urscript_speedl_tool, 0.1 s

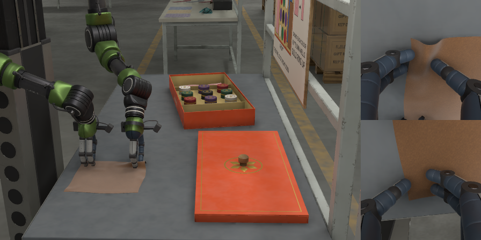R -307 663 1464, 0 100 -1, -10 -1 -100, 23, tips 0 -22 146, 12 15 147, -12 20 146. L -156 663 1449, 0 100 0, -9 0 -100, 26, tips 0 22 145, 12 -17 146, -12 -26 146. Base. Camera 1480, -1 34 94, 100 2 0

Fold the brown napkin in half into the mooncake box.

speedl(in_tool([0.000, 0.000, 0.000, 0.00, 0.00, 0.00]), a=5) # right
rq_move(248) # right
set_thumb([0.000, 0.000, 0.000]) # right
set_index([0.000, 0.000, 0.000]) # right
set_middle([0.000, -0.010, 0.001]) # right
speedl(in_tool([0.000, 0.003, 0.001, 0.00, 0.00, 0.00]), a=5) # left
rq_move(213) # left
set_thumb([0.000, -0.016, 0.000]) # left
set_index([0.000, 0.010, 0.000]) # left
set_middle([0.000, 0.000, 0.000]) # left
set_base([0.000, 0.000, 0.00])
